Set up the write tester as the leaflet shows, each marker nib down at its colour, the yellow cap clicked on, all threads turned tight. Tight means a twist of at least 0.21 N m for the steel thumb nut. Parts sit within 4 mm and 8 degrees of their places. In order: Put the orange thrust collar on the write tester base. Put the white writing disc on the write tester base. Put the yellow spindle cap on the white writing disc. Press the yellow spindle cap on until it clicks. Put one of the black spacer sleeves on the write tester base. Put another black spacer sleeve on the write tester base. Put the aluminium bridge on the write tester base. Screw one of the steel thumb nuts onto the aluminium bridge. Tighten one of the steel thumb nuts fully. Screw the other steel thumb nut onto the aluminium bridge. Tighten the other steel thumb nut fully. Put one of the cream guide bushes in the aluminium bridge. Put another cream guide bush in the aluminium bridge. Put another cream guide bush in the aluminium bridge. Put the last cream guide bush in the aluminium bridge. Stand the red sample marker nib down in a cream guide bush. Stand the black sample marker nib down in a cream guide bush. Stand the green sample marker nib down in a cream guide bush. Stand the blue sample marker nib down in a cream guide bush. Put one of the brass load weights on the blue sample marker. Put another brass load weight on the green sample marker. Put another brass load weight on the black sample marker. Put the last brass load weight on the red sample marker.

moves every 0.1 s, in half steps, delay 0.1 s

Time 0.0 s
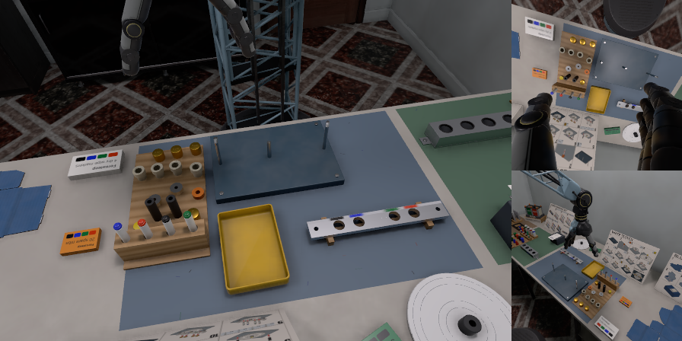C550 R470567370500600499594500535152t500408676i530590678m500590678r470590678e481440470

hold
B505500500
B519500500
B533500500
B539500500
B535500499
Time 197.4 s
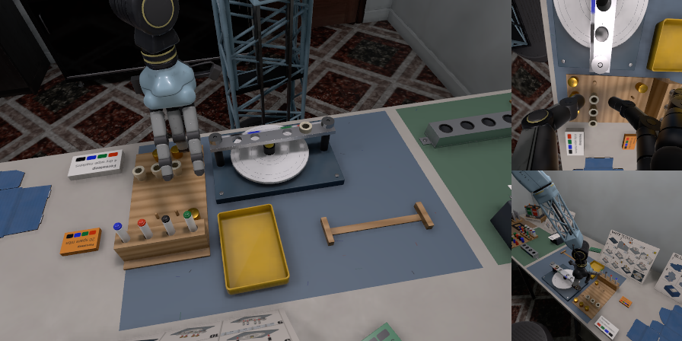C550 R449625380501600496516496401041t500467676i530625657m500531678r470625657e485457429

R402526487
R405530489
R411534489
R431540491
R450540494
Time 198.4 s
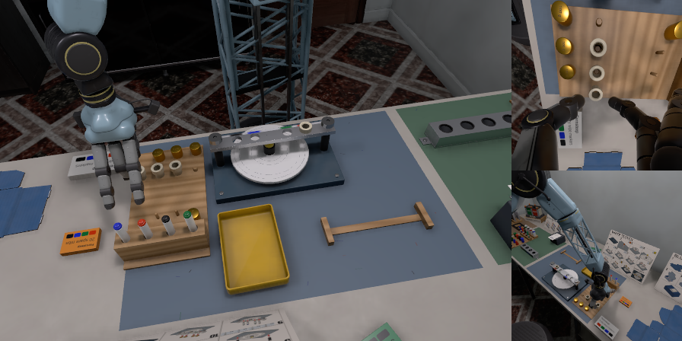C550 R421639376501600496516496401041t500467676i530625657m500531678r470625657e464472422

hold
hold
R502516501e503510491
R504530501e499520484
R504532499e494520485
R502522499e491514492
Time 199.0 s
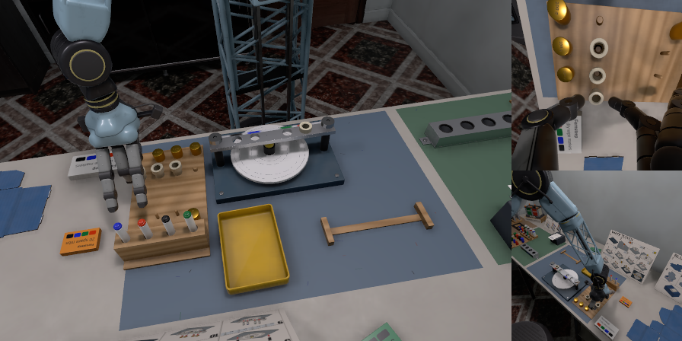C550 R421644376501600496516496401041t500467676i530625657m500531678r470625657e464475419

R502512501
hold
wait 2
Rt500503500m500497500
Rt500507500m500494500
Rt500510500m500490500
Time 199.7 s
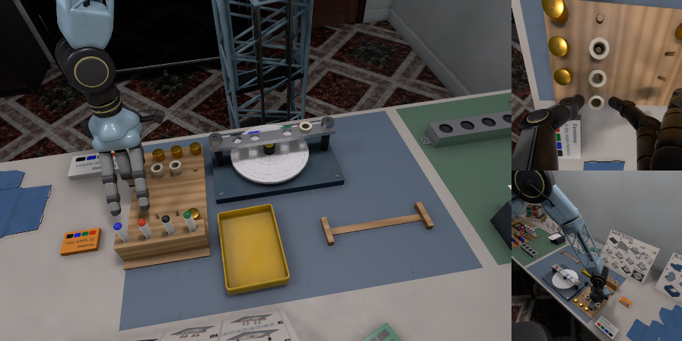C550 R422645376501600496516496401038t500468676i530625657m500530678r470625657e463476419

Rt500501500m500499500
Rt500503499i500499501m500494498r500498502
Rt500506498i500495504m500490497r500494505
Rt500509497i500491507m500486496r500493506
R500496500i500492506m500489497r500492506
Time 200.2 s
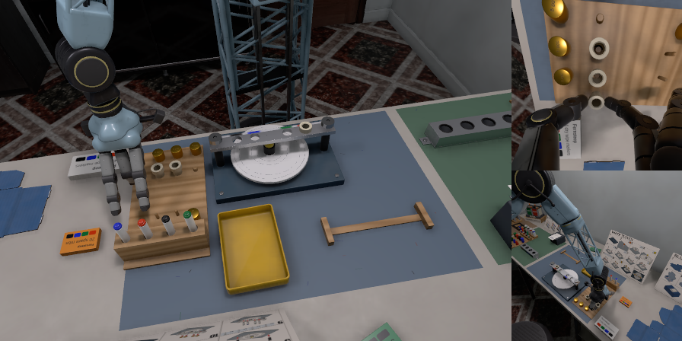C550 R422645376501600496516495401025t500474675i530621660m500522677r470621660e463476419

R502476499t500508498i500492506r500492506
R507454502i500492505r500492506
R531434505i500492505r500492505
R559426508i500492505r500492505
R578430508i500492505r500492505
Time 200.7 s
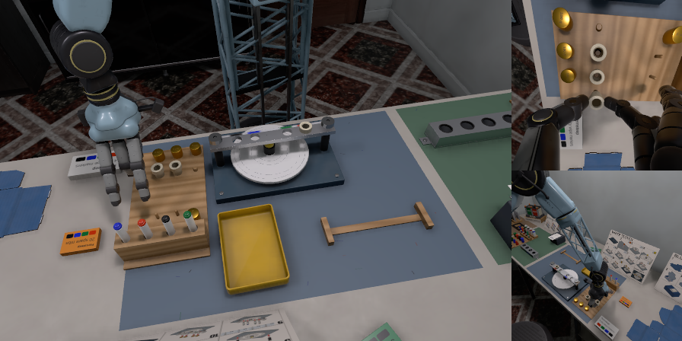C550 R426634377501600495516495401024t500475675i530608669m500522677r470608669e471466425

R589440511i500492505m500489496r500492505
R595450511i500492504
R600456512
R601462512i500496502r500499500
R602466514
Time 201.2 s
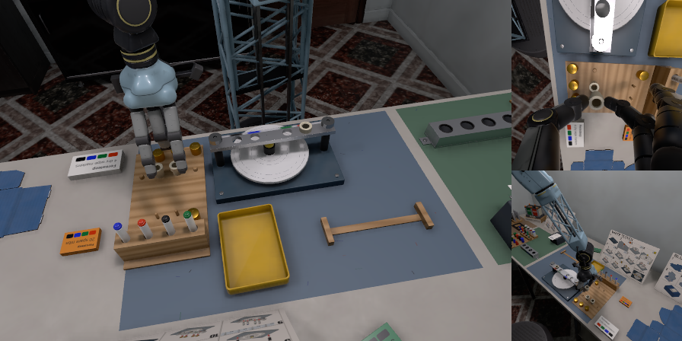C550 R451620380500600495516495401024t500475675i530597675m500522677r470600675e490452434

R604472513i500498501r500499500
R606476512r500497501
R608480512e572476525
R606484514i500499500r500497501e569480523
R608488514e563482523
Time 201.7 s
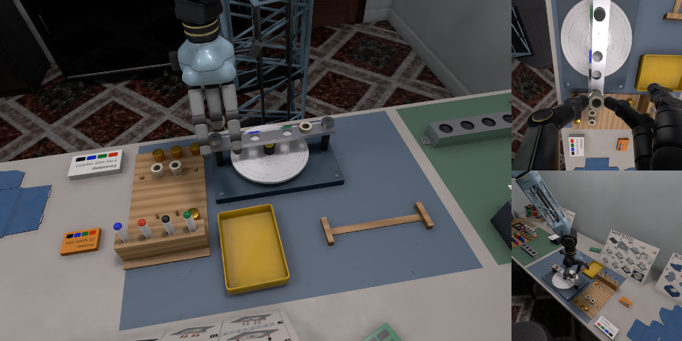C550 R480613384501600495516495401024t500475675i530595676m500522677r470596676e508444442

R606496512e558488518
R604508513e553496509
R598520513e546504499
R574534509e532514480
R547544505e515522466
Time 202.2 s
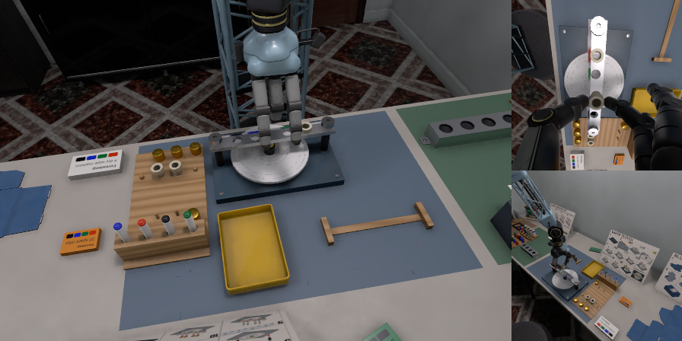C550 R507615389501600495516495401024t500475675i530594676m500522677r470595676e522444443

R521540502
R507528502
R501512502
hold
hold
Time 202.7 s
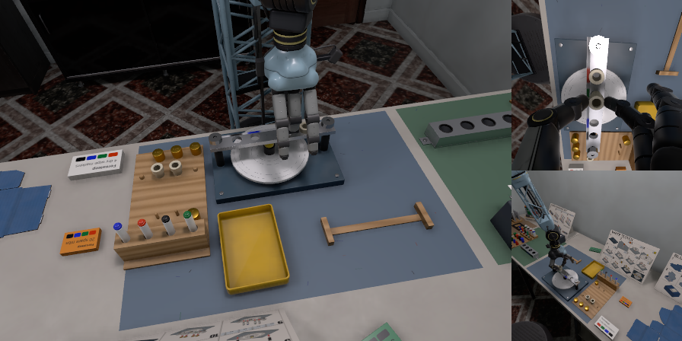C550 R512622389501600496516496401024t500475675i530594676m500522677r470595676e522448437

hold
hold
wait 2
R498500501
R499502502
R499504502
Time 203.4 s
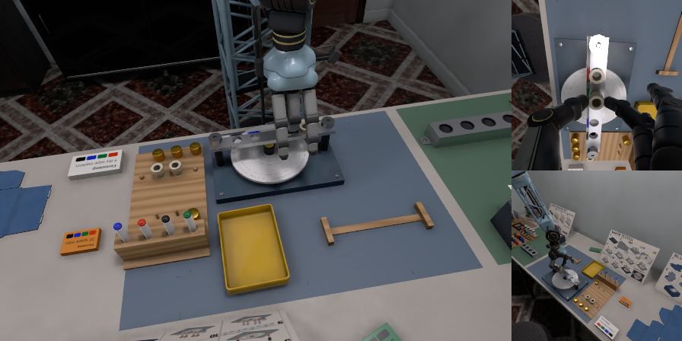C550 R511623389501600496516495401024t500475675i530594676m500522677r470595676e522448437

R499504502
R500504500
R500504500
R500504500
hold
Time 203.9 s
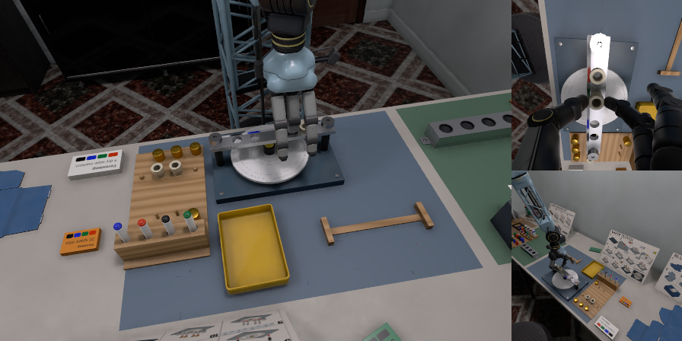C550 R511624390501600496516496401024t500475675i530594676m500522677r470595676e521448436

R500504500
R500508500
R500510500
R500508500
R500508500
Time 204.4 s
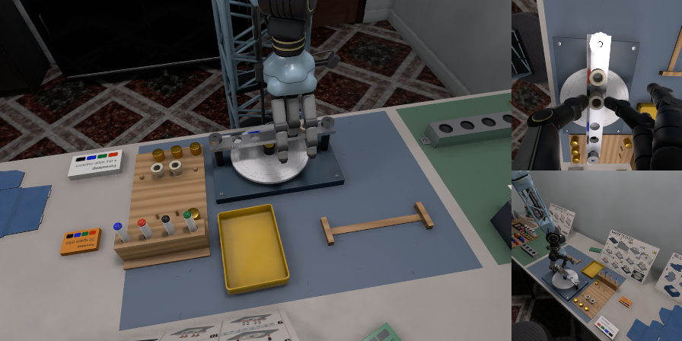C550 R511626390501600496516496401024t500475675i530594676m500522677r470595676e521450434

R500510500
R500510500
R501508502
R502506501
R500500500
